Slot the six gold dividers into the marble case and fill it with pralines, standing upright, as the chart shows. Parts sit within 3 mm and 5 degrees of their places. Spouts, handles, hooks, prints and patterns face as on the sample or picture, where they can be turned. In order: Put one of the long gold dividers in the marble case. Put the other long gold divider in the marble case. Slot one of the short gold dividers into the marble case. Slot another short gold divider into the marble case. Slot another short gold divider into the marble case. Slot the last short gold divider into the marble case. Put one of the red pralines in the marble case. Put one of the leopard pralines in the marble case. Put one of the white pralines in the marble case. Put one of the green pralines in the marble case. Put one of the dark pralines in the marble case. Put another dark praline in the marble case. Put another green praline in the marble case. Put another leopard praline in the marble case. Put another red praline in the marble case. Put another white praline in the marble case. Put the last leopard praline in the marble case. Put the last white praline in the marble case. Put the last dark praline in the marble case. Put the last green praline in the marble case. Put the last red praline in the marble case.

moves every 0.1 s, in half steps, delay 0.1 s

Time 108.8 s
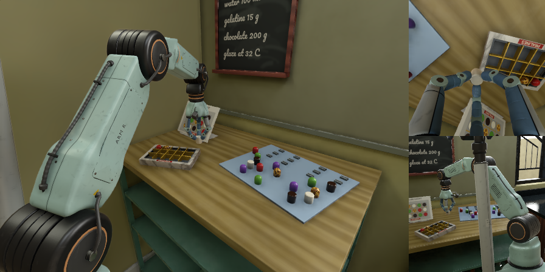C523 R491582453500600500416500555022t500480646i516509646m484509646e467499371

R408516543
R414526541
R431544534
R455560522
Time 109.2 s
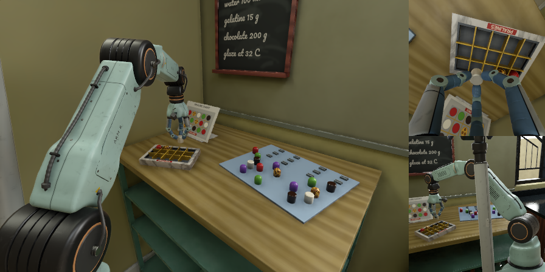C523 R471585462500600500416500555022t500480646i516509646m484509646e459503378

R479554512
R495538503
R500522500
R500510500
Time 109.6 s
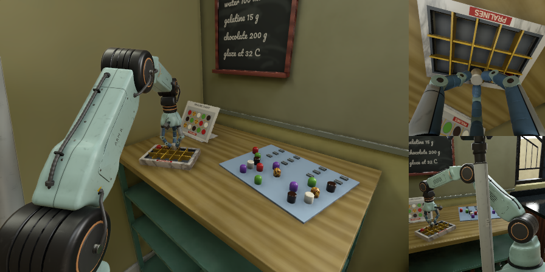C523 R464597465500600500416500555022t500480646i516509646m484509646e457508382

R500504500
hold
hold
hold
hold
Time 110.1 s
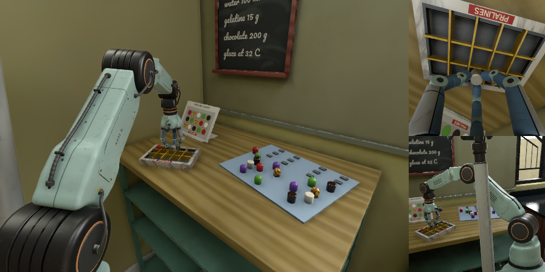C523 R464598465500600500416500555022t500480646i516509646m484509646e457508382

R500504500t500502499i498498499m502499499
R500506500t500499500i499500500m501500500
Rt500498500i501501500m499501500
Ri501501500
hold
